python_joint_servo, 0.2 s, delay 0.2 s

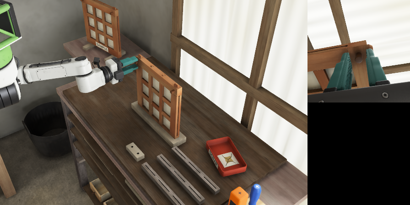R joints -64 62 98 122 16 -34 14, 908 -87 1134, 91 -41 0, 0 0 100, 28. Torso joints 546. Base. Camera -140 -813 1980, 66 39 -64, 51 -86 0
arm.servo_j([-1.120, 1.084, 1.711, 2.123, 0.286, -0.600, 0.247])
arm.gripper.move(0.028)
torso.move(0.546)
base.move(0.000, 0.000, 0.000)

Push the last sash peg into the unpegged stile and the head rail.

arm.servo_j([-1.290, 1.113, 1.795, 2.295, 0.253, -0.623, 0.272])
